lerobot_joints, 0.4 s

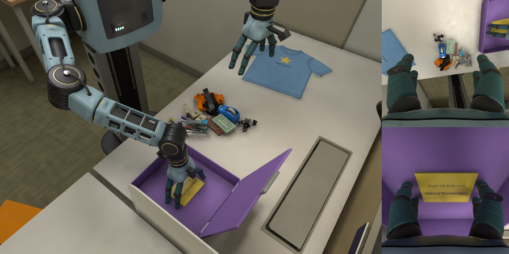R joints 81 23 -105 60 -93 60 118, 618 -160 771, 19 3 -98, -20 98 0, 112, tips 19 -69 131, 19 66 131, -19 65 132, -19 -65 132. L joints 128 22 -123 69 -52 89 -54, 548 154 1080, 0 0 -100, 0 -100 0, 112, tips 19 66 131, 19 -66 131, -19 -66 131, -19 66 131. Torso joints 651. Base. Camera 944 -410 1563, -49 41 -77, 64 77 0
{"right_j1.pos": 81.3, "right_j2.pos": 23.0, "right_j3.pos": -105.0, "right_j4.pos": 59.6, "right_j5.pos": -93.4, "right_j6.pos": 60.3, "right_j7.pos": 118.4, "right_grip.pos": 100, "right_thumb_x.pos": 18.5, "right_thumb_y.pos": -68.7, "right_thumb_z.pos": 130.9, "right_index_x.pos": 18.6, "right_index_y.pos": 65.8, "right_index_z.pos": 131.3, "right_middle_x.pos": -18.6, "right_middle_y.pos": 64.8, "right_middle_z.pos": 131.9, "right_ring_x.pos": -18.6, "right_ring_y.pos": -65.2, "right_ring_z.pos": 131.9, "left_j1.pos": 128.2, "left_j2.pos": 22.0, "left_j3.pos": -123.1, "left_j4.pos": 69.2, "left_j5.pos": -51.7, "left_j6.pos": 89.1, "left_j7.pos": -53.5, "left_grip.pos": 100, "left_thumb_x.pos": 18.6, "left_thumb_y.pos": 66.1, "left_thumb_z.pos": 131.0, "left_index_x.pos": 18.6, "left_index_y.pos": -66.1, "left_index_z.pos": 131.0, "left_middle_x.pos": -18.6, "left_middle_y.pos": -66.1, "left_middle_z.pos": 131.0, "left_ring_x.pos": -18.6, "left_ring_y.pos": 66.1, "left_ring_z.pos": 131.0, "t1.pos": 650.6, "forward.pos": 0.0, "left.pos": 0.0, "turn_left.pos": 0.0}

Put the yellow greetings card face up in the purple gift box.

{"right_j1.pos": 83.3, "right_j2.pos": 24.6, "right_j3.pos": -104.8, "right_j4.pos": 62.8, "right_j5.pos": -93.4, "right_j6.pos": 61.9, "right_j7.pos": 119.6, "right_grip.pos": 100, "right_thumb_x.pos": 18.5, "right_thumb_y.pos": -65.6, "right_thumb_z.pos": 131.2, "right_index_x.pos": 18.6, "right_index_y.pos": 67.8, "right_index_z.pos": 130.3, "right_middle_x.pos": -18.6, "right_middle_y.pos": 65.5, "right_middle_z.pos": 131.4, "right_ring_x.pos": -18.6, "right_ring_y.pos": -65.8, "right_ring_z.pos": 131.0, "left_j1.pos": 128.3, "left_j2.pos": 22.0, "left_j3.pos": -123.1, "left_j4.pos": 69.3, "left_j5.pos": -51.7, "left_j6.pos": 89.0, "left_j7.pos": -53.5, "left_grip.pos": 100, "left_thumb_x.pos": 18.6, "left_thumb_y.pos": 66.1, "left_thumb_z.pos": 131.0, "left_index_x.pos": 18.6, "left_index_y.pos": -66.1, "left_index_z.pos": 131.0, "left_middle_x.pos": -18.6, "left_middle_y.pos": -66.1, "left_middle_z.pos": 131.0, "left_ring_x.pos": -18.6, "left_ring_y.pos": 66.1, "left_ring_z.pos": 131.0, "t1.pos": 650.6, "forward.pos": 0.0, "left.pos": 0.0, "turn_left.pos": 0.0}
